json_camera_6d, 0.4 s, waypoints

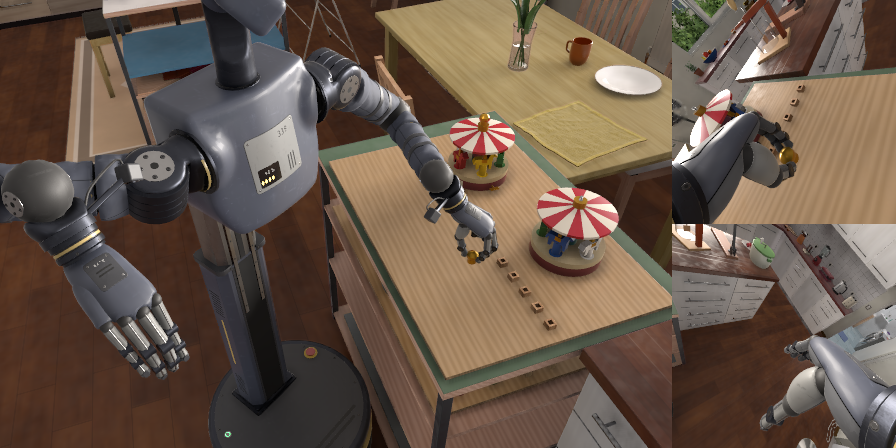R -241 141 720, 5 74 67, 76 40 -51, 96, tips 15 -12 123, 21 106 124, 4 106 125, -13 107 122, -28 104 102. L 323 71 1306, 6 74 67, -93 -21 32, 20, tips 15 -28 124, 24 -62 126, 6 -63 125, -10 -40 59, -21 -39 54. Base. Camera 1903, -5 -74 -67
{"right": {"position": [-0.241, 0.141, 0.720], "rotation": [0.645, -0.536, 0.544, 0.762, 0.403, -0.507], "gripper": 0.096, "thumb": [0.015, -0.012, 0.123], "index": [0.021, 0.106, 0.124], "middle": [0.004, 0.106, 0.125], "ring": [-0.013, 0.107, 0.122], "little": [-0.028, 0.104, 0.102]}, "left": {"position": [0.323, 0.071, 1.306], "rotation": [-0.375, 0.638, -0.672, -0.925, -0.211, 0.315], "gripper": 0.020, "thumb": [0.015, -0.028, 0.124], "index": [0.024, -0.062, 0.126], "middle": [0.006, -0.063, 0.125], "ring": [-0.010, -0.040, 0.059], "little": [-0.021, -0.039, 0.054]}, "base": [0.000, 0.000, 0.000]}

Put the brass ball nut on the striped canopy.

{"right": {"position": [-0.241, 0.141, 0.720], "rotation": [0.645, -0.536, 0.544, 0.762, 0.403, -0.507], "gripper": 0.096, "thumb": [0.015, -0.012, 0.123], "index": [0.021, 0.106, 0.124], "middle": [0.004, 0.106, 0.125], "ring": [-0.013, 0.107, 0.122], "little": [-0.028, 0.104, 0.102]}, "left": {"position": [0.391, 0.006, 1.277], "rotation": [-0.375, 0.638, -0.672, -0.925, -0.212, 0.314], "gripper": 0.005, "thumb": [0.017, -0.047, 0.119], "index": [0.022, -0.052, 0.123], "middle": [0.006, -0.057, 0.122], "ring": [-0.010, -0.041, 0.057], "little": [-0.021, -0.040, 0.052]}, "base": [0.000, 0.000, 0.000]}
